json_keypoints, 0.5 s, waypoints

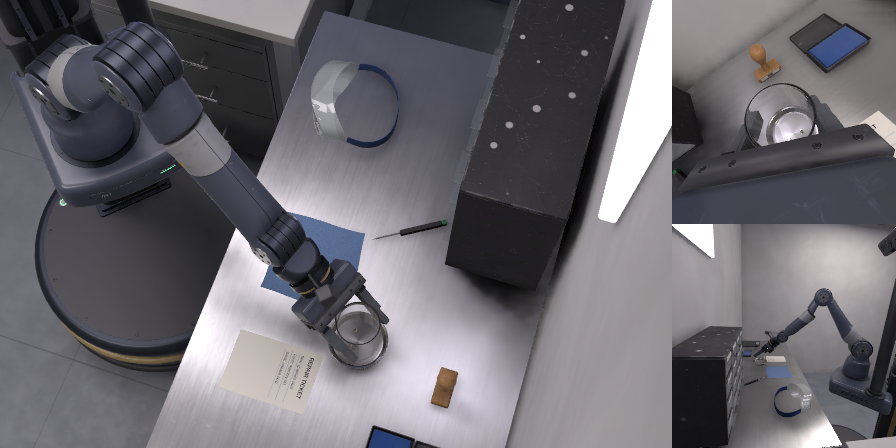R 644 254 79, 70 31 -64, 40 -92 0, 69. Camera 1061 46 1589, -37 15 -92, 44 90 -3
{"arm": {"points": [559.6, 216.5, 155.6, 626.2, 294.3, 78.8, 661.8, 212.7, 78.6]}}

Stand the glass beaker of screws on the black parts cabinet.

{"arm": {"points": [544.0, 246.3, 310.2, 608.1, 323.4, 233.2, 644.2, 252.6, 233.3]}}
